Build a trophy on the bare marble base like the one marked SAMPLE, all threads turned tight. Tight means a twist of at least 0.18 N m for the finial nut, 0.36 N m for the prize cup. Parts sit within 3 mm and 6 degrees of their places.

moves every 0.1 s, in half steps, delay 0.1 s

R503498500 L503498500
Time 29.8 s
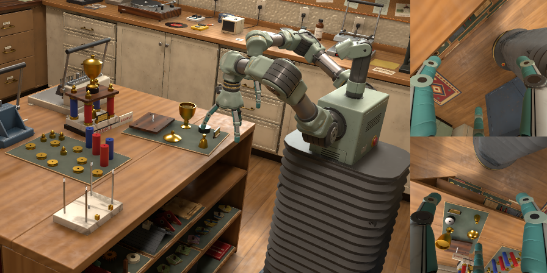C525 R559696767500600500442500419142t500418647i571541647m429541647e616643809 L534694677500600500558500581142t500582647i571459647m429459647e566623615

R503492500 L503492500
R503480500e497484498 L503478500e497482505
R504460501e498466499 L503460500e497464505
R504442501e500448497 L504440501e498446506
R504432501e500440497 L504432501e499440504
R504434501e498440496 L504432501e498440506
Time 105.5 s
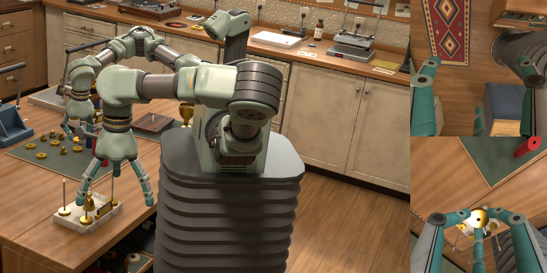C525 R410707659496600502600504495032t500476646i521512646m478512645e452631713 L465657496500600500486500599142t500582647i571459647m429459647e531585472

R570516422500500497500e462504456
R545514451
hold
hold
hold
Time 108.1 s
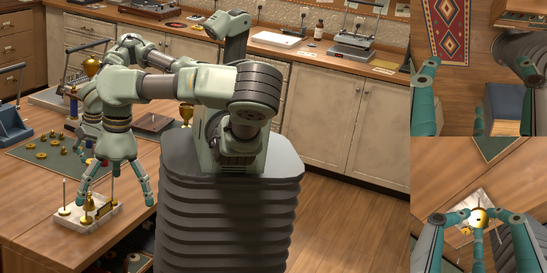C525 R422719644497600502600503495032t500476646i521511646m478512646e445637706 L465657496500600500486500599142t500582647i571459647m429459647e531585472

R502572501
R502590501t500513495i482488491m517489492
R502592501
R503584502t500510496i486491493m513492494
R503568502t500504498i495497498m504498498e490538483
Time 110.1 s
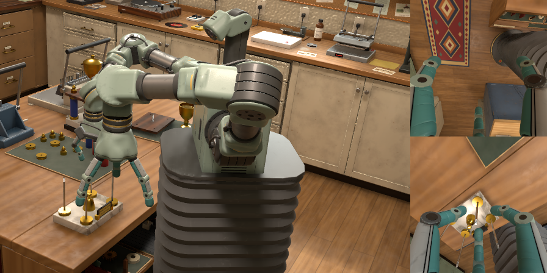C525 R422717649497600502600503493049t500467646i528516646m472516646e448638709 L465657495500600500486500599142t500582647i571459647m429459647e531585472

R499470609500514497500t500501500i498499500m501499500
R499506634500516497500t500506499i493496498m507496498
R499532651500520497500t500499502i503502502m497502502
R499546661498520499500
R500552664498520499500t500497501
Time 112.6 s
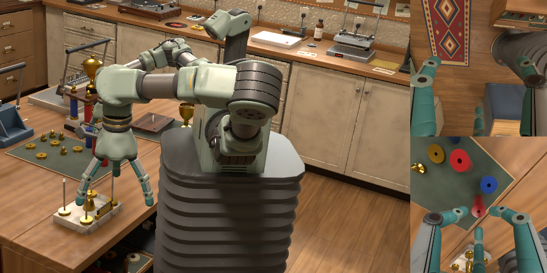C525 R421729712499600500594500466045t500469647i526515647m474515647e483645734 L465657496500600500486500599142t500582647i571459647m429459647e531585472

R502544497
R502548497t500504500i496497500m504498500
R502548497t500512500i490494500m510494500
R503544500t500504499i494497498m505497498
R503530500t500502500i497499500m502499500
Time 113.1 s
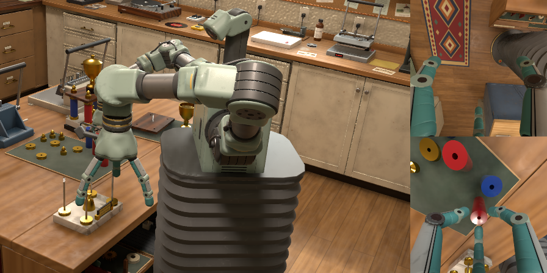C525 R421737711500600500594500466036t500474647i523513647m477513647e481647733 L465657496500600500486500599142t500582647i571459647m429459647e530585472

R503516500t500502499i498499499m502499499
Rt500509498i491494497m509494497
Rt500514495i484490492m516490493
Rt500515494i481489490m518489491
hold
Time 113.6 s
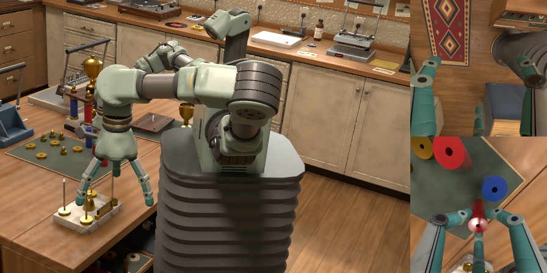C525 R421741711499600500594501466025t500479646i517510646m482511646e479648733 L465657496500600500486500599142t500582647i571459647m429459647e531585472

R502494497i483490491
R504476488
R504452471
R505424445
R505404420
R509396396
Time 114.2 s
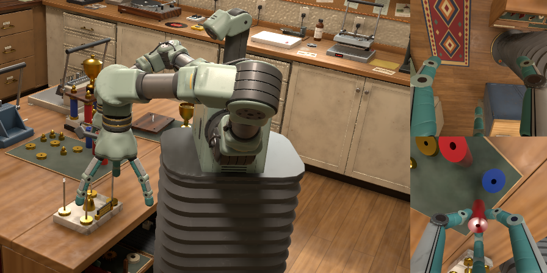C525 R421736708499600500594500466025t500479646i517511646m482511646e480647733 L465657496500600500486500599142t500582647i571459647m429459647e530585472

R510394382
R511394373e451462473
R510396370
R510396370
R512398369
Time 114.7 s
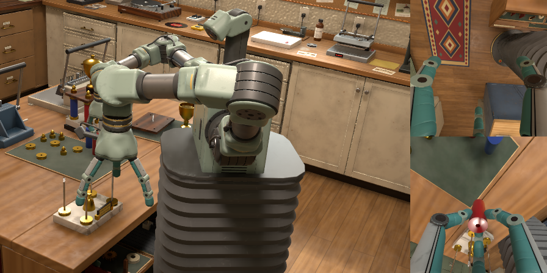C525 R422717686499600500594501466025t500479646i517511646m482511646e475641731 L465657496500600500486500599142t500582647i571459647m429459647e531585472

R511400366
R511406363
R511424356
R513444350t500515493i484489491
R514466341
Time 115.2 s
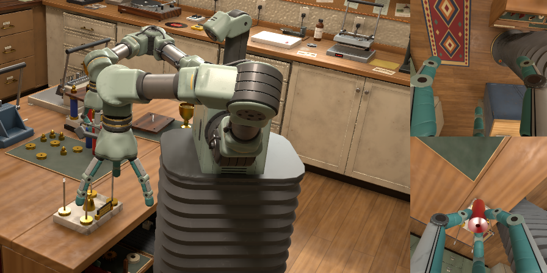C525 R423698660499600500594501466025t500479646i517511646m482511646e460631720 L465657496500600500487500599142t500582647i571459647m429459647e531586473

R513482338
R513492336e399484365
R513498336
R512504340
R514508348
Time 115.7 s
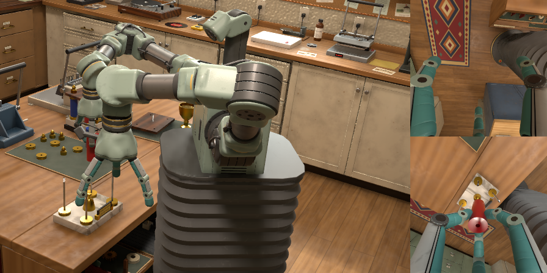C525 R425694629499600501594501466025t500479646i517510646m482511646e441626697 L465657496500600500486500599142t500582647i571459647m429459647e531585472

R512514372
R510516399
R507512439
R505506469
hold
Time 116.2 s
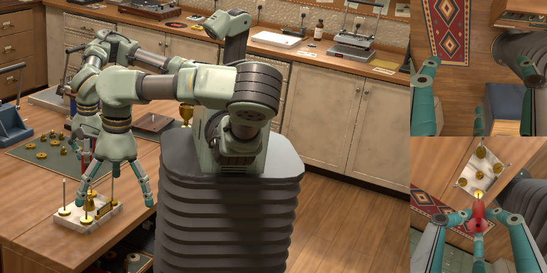C525 R426697606500600501594501466025t500479646i517510646m482511646e430628675 L465657495500600500486500599142t500582647i571459647m429459647e531585472

hold
hold
hold
hold
hold
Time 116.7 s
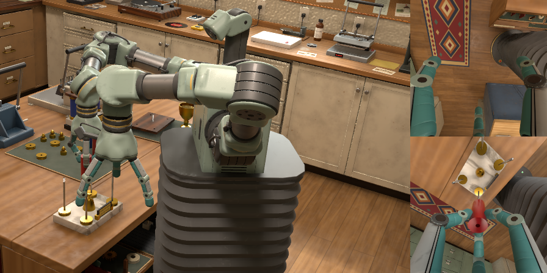C525 R427697603499600500594501466025t500479646i517510646m482511646e430629673 L465657495500600500487500599142t500582647i571459647m429459647e531585472

R502498504
R503498507
hold
R501498506
hold
hold
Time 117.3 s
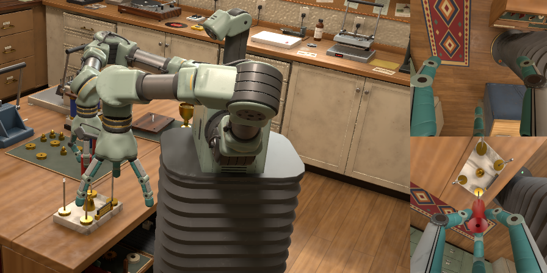C525 R427697604499600500594501466025t500479646i517510646m482511646e430629674 L465657495500600500486500599142t500582647i571459647m429459647e531585472

R500514503
R500528503
R500538503
R502538504
R502526504
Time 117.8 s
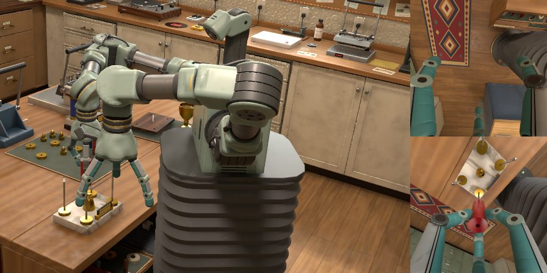C525 R426702604500600500594500466025t500479646i517510646m482511646e429631673 L465657495500600500486500599142t500582647i571459647m429459647e531585472

hold
R503504502
hold
hold
hold
R502524501i485489491m516489491
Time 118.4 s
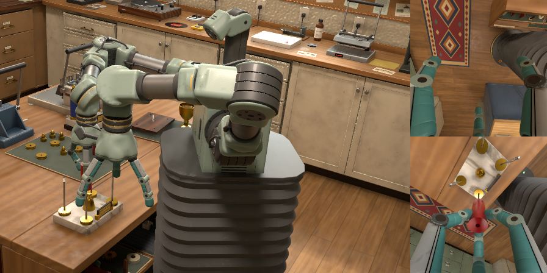C525 R426704604499600500594501466025t500479646i517510646m482511646e429633673 L465657495500600500486500599142t500582647i571459647m429459647e531585472

R502552501
R500586503502500501500
R500606503
R502612504
R503608502t500512495i488491494m512491494
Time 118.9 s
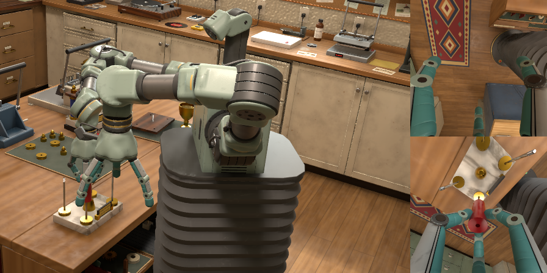C525 R426717604499600501594501466025t500479646i517510646m482511646e428640672 L465657495500600500486500599142t500582647i571459647m429459647e531585472

R502590504t500504498i496497498m504497498
R500568503t500499500i501500500m499500500
R502540504t500498500i502501500m498501500
Rt500497500i502501500m498501500
Rt500496500i503502500m497502500
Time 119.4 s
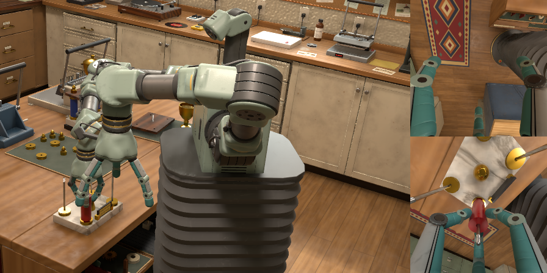C525 R426732604499600501594501466030t500477646i519512646m480512646e428652671 L465657495500600500486500599142t500582647i571459647m429459647e531585472

R502500501t500493500i507504500m493504500
Rt500494500m494503500
hold
R502494501
R502468504i501500500e498474499
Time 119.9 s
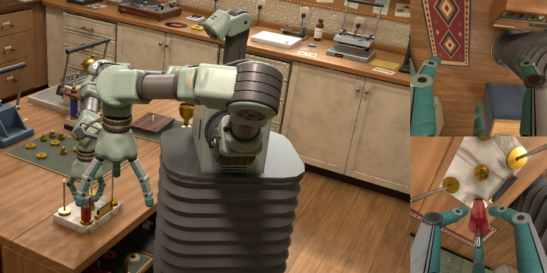C525 R426733604499600501594501466045t500469646i526516646m474516646e428653671 L465657495500600500486500599142t500582647i571459647m429459647e531585472

R503438507
R501398513
R501372523500498500500
R502374543500494500500t500504499i495497499m504497499
R502394567500490500500t500499500i500500501m499500500
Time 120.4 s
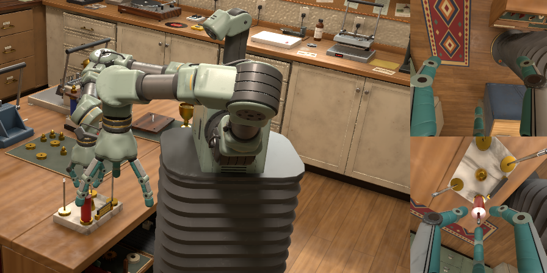C525 R426718606499600501594502466045t500469646i527515646m473516646e428644673 L465657495500600500486500599142t500582647i571459647m429459647e531585472

R500432605498488499500t500503499i496498499m504498499
R498464638498484499500t500499501i502501501m499501501
R498490663501482498500i502501500
R497506674501480498500
R498516677501480498500
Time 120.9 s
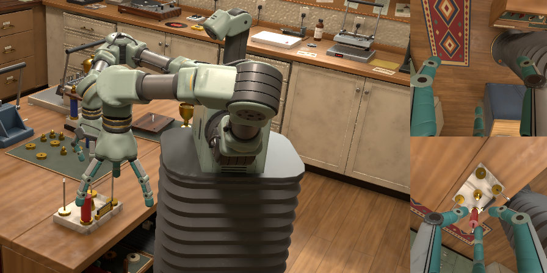C525 R425708628499600500597501475044t500470647i526515647m474515646e437634693 L465657495500600500487500599142t500582647i571459647m429459647e531585472

R498522677500480500500e608510632
R498528677500478500500e615512622
R498530677500478500500
R498534677502478501500
R498536677502480501500
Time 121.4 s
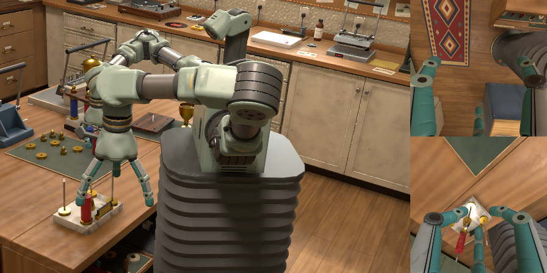C525 R425713662500600500599500489045t500470647i527515646m474515647e458636719 L465657496500600500486500599142t500582647i571459647m429459647e531585472

R498536677503480500500
R498536677501480498500
R498536677501478498500
R499536675500478500500
R498538673502478501500
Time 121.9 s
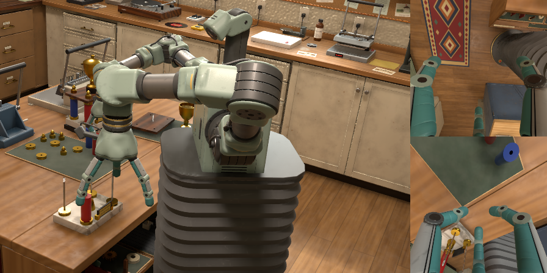C525 R424720696500600500600500502045t500470647i527515646m474515647e479642733 L465657496500600500486500599142t500582647i571459647m429459647e531585472

R498540663502480501500
R499540641502484501500
R501536610502486501500
R501524572
hold
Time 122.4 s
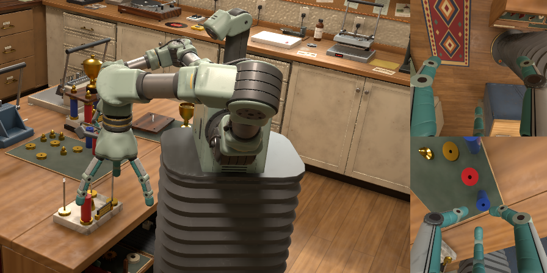C525 R423728724500600499599500514045t500470647i527515646m474515647e489645736 L465657496500600500486500599142t500582647i571459647m429459647e530585472

hold
hold
hold
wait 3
R502496494
hold
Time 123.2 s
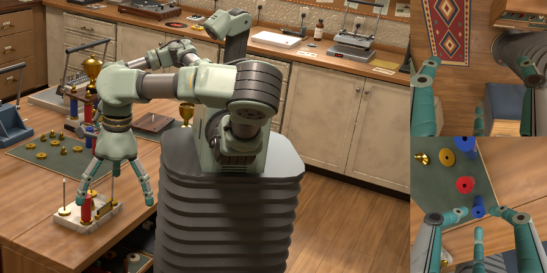C525 R423729727500600500599500515045t500470647i527515646m474515647e489646736 L465657496500600500486500599142t500582647i571459647m429459647e530585472

hold
hold
hold
R504514498
R504530498
R505544496
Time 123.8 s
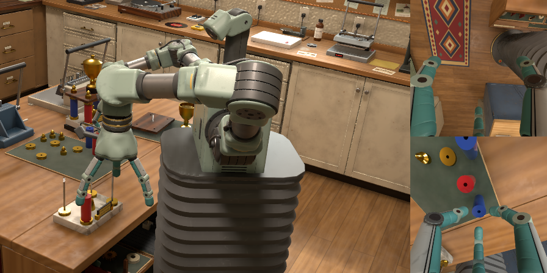C525 R423730727500600500599500515045t500470647i527515646m474515647e489646736 L465657496500600500486500599142t500582647i571459647m429459647e530585472

R504548498t500505500i497498500m504498500
R504548498t500511500i490494500m509494500
R503544500t500504499i495497499m505497499
R503530500t500503500i498499500m502499500
Ri498499500m502499500
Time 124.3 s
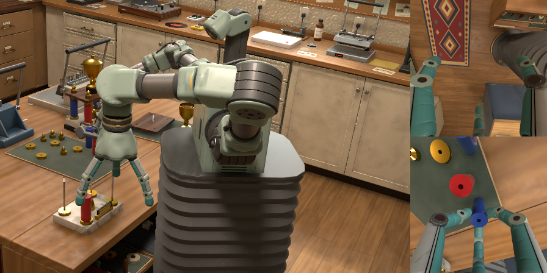C525 R424739727500600500599500515030t500477647i521512647m480511647e486647735 L465657496500600500486500599142t500582647i571459647m429459647e530585472

R503504500t500508498i492495497m508495497
Rt500513495i485491493m515491493
Rt500516493i482489490m518489490
Rt500515493
R502494497i483490491
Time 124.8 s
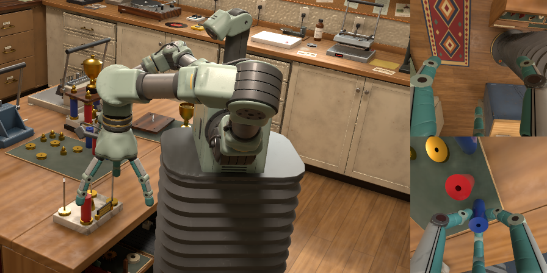C525 R424741727500600500599500515026t500479646i518511646m482510646e485648735 L465657496500600500486500599142t500582647i571459647m429459647e530585472

R500474486
R497448469
R494420439
R491404413
R486394388
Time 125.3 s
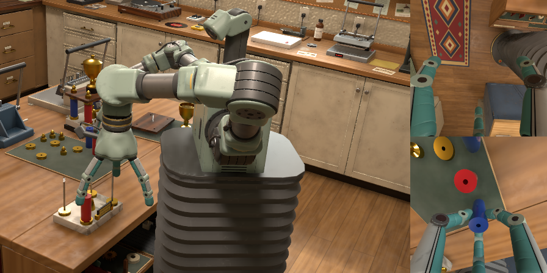C525 R423736723500600500599500515025t500479646i518511646m482510646e486647735 L465657496500600500486500599142t500582647i571459647m429459647e530585472

R484392374e460468484 Le494500501
R482394365e447460478
R483396364
R483396361
R485396362
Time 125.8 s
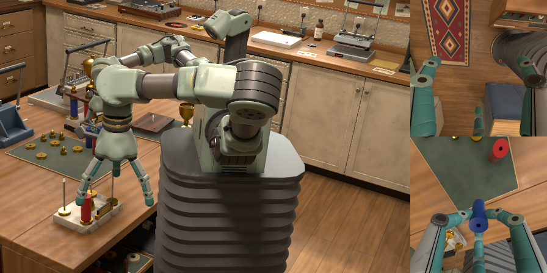C525 R419716700499600500599501515025t500479646i518511646m482510646e480641733 L465657496500600500486500599142t500582647i571459647m429459647e530585472

R484400359
R484408356
R482426348
R481446340
R480468334e392468397
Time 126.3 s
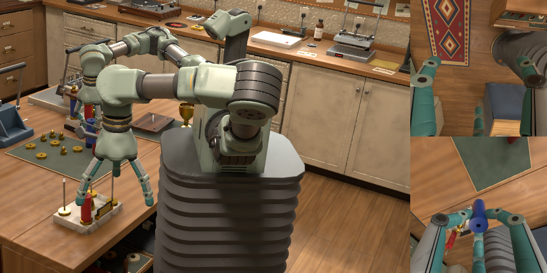C525 R415698673499600501599500515025t500479646i518511646m482510646e464632723 L465657496500600500486500599142t500582647i571459647m429459647e531585472

R480484330e392474385
R479494329
R480496330499500502500
R481502333i484489491
R481506342
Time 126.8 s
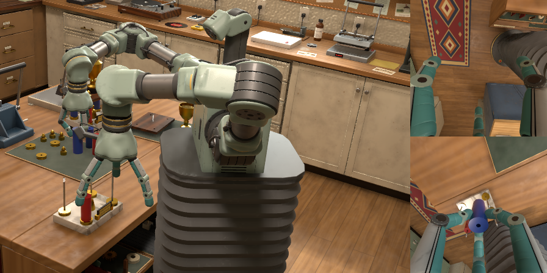C525 R411694640500600501599500515025t500479646i518511646m482510646e444627702 L465657496500600500486500599142t500582647i571459647m429459647e531585472

R485514365
R489516394
R493514434
R497506466
hold
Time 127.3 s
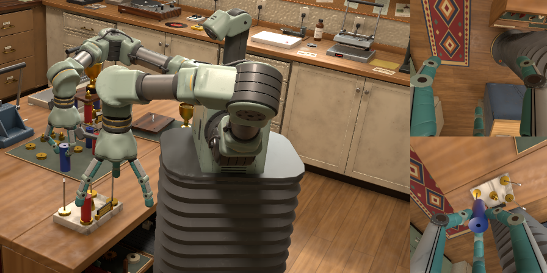C525 R407697615499600501599500515025t500479646i518511646m483510646e432628680 L465657495500600500486500599142t500582647i571459647m429459647e531585472

hold
hold
hold
hold
hold
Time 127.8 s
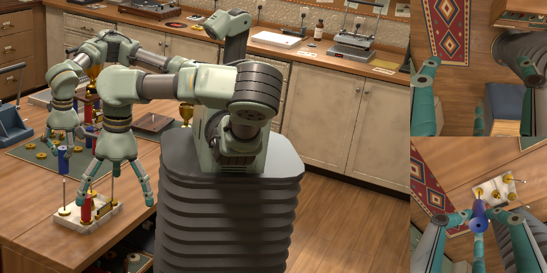C525 R407697613499600500599501515025t500479646i518511646m483510646e431629679 L465657495500600500486500599142t500582647i571459647m429459647e531585472

R504498505
R503498507
hold
hold
R502498504
hold
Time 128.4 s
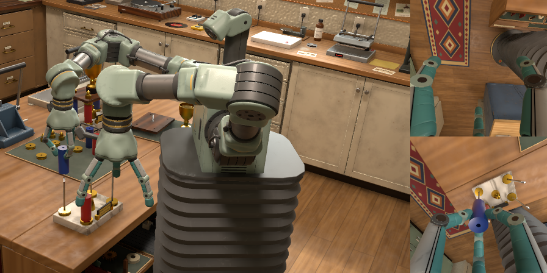C525 R407697614499600500599501515025t500479646i518511646m483510646e431629679 L465657495500600500486500599142t500582647i571459647m429459647e531585472

hold
R503514502
R503530502499500502500
R503540502
R500536503
R500524503
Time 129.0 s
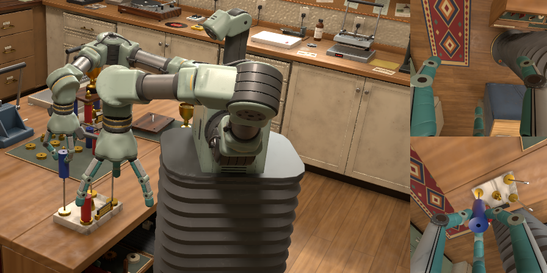C525 R407702614499600500599501515025t500479646i518511646m483510646e431631679 L465657495500600500486500599142t500582647i571459647m429459647e531585472

Rm516488491
hold
R503500502
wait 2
R502524501
R502552501
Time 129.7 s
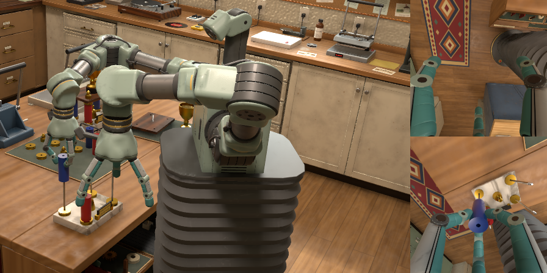C525 R407705614498600500599501515025t500479646i518511646m482510646e431633679 L465657495500600500486500599142t500582647i571459647m429459647e531585472

R502586501
R502606501
R503614502i485488492m516489491
R503608502t500511495i488491494m512491493
R503588502t500504498i496497498m504497498
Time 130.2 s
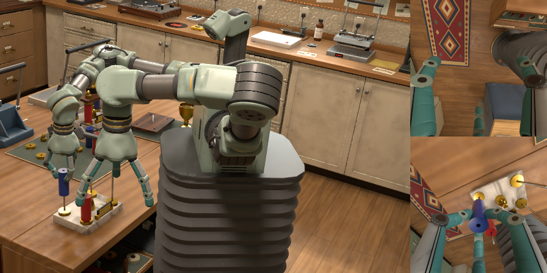C525 R407720614499600500599501515025t500479646i518511646m482510646e430643678 L465657495500600500486500599142t500582647i571459647m429459647e531585472

R503566502t500499500i500501500m499500500
R503540502t500498500i502501500m498501500
R503520502t500497500i503502500m497502500
Rt500496500i503502500m497502500
Rt500493500i506504500m493504500
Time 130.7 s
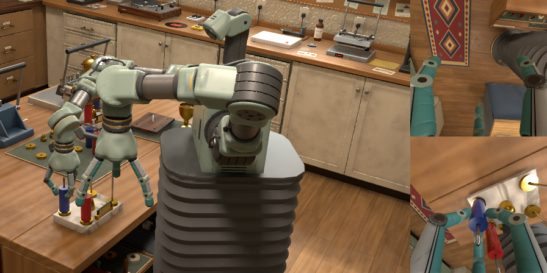C525 R407733614499600500599501515031t500476647i521512646m480511646e429651677 L465657495500600500486500599142t500582647i571459647m429459647e531585472

Rt500494500
hold
R500494503i502501501
R502470504
R501440506
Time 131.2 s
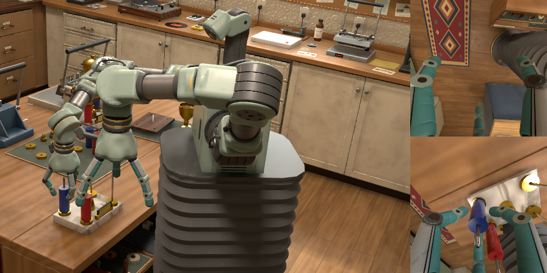C525 R407733614499600500599501515046t500469647i526516646m473515646e430651677 L465657495500600500486500599142t500582647i571459647m429459647e531585472

R502404514
R502382526t500501500i499499500
R504388547m501500501
R502410570
R504448603
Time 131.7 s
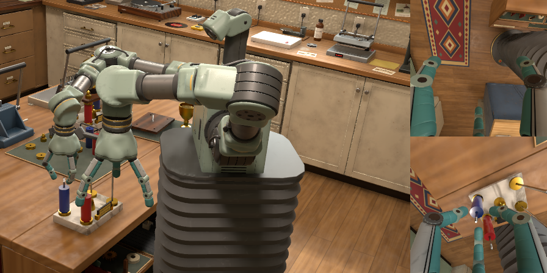C525 R407717617498600500599502515045t500470647i526516647m473515646e431641682 L465657495500600500486500599142t500582647i571459647m429459647e531585472

R503478634
R504502657
R504516669e576504617
R506522673e583504612
R506524673
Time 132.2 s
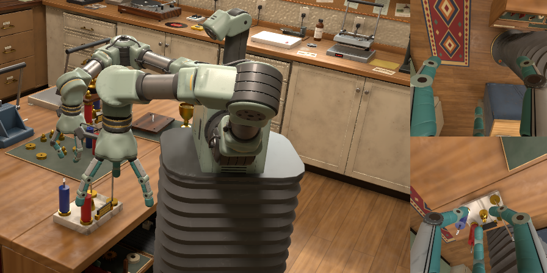C525 R407712641498600500599502515044t500470646i526515647m474515647e442637701 L465657495500600500487500599142t500582647i571459647m429459647e531585472

R506524673501500498500
R506526673
R505526674
R505526674
R505524674
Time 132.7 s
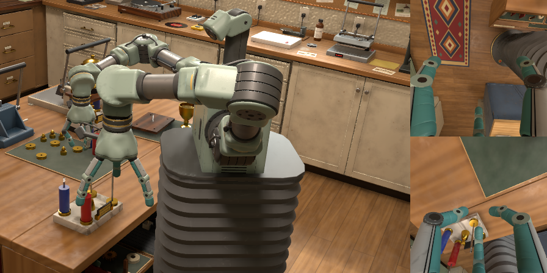C525 R408717674499600500599501515044t500470646i526515647m474515647e459640720 L465657496500600500486500599142t500582647i571459647m429459647e531585472

R506524673
R506524673
R504526672
R504528669
R505530660
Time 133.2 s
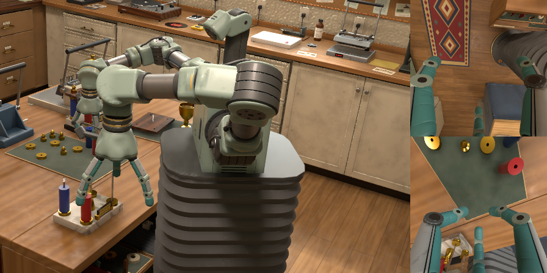C525 R408723708500600500599500515044t500470646i526515647m474515647e473643730 L465657496500600500486500599142t500582647i571459647m429459647e531585472

R505530636e505508506
R504530608
R504520567
R503510534
hold
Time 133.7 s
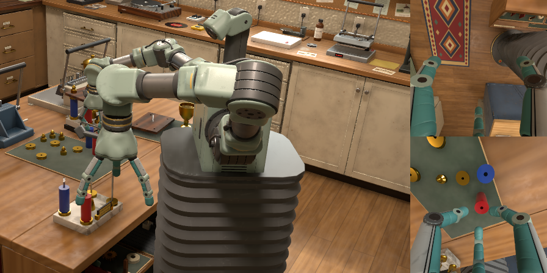C525 R409729733500600499599500515044t500470646i526515647m474515647e476645731 L465657496500600500486500599142t500582647i571459647m429459647e530585472

hold
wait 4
R502496497
hold
hold
R502496497
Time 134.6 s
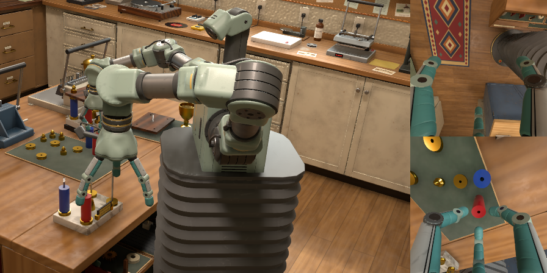C525 R409729735499600500599501515044t500470646i526515647m474515647e475646731 L465657496500600500486500599142t500582647i571459647m429459647e530585472

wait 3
R503512500
R504528498
R504542498
R504548498t500504500i496498500m504497500
R503548500500500500500t500511500i490494500m510494500
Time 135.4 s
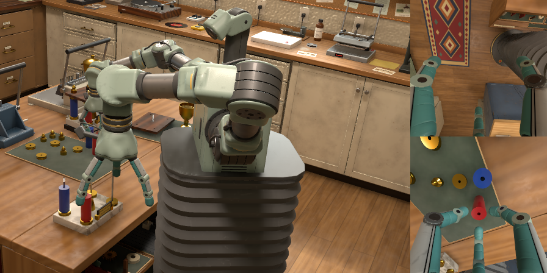C525 R409733734500600500599500515044t500470646i526515647m474515647e475647730 L465657496500600500486500599142t500582647i571459647m429459647e530585472

R503542500t500504499i494497498m506496498
R503530500t500502500i498498500m503498499
Rt500502499i497498499m504498498
Rt500509497i490494496m511494496
Rt500514495i483490492m517490492
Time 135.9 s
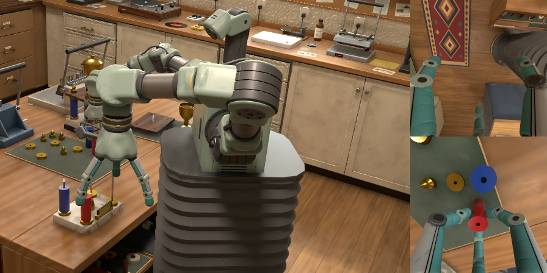C525 R409741734500600500599500515029t500476646i520511646m481511646e472650729 L465657496500600500486500599142t500582647i571459647m429459647e530585472

Rt500515494i481489490m518489490
hold
R502494497i483490491
R506472485
R513446468
R523416440
R532396413
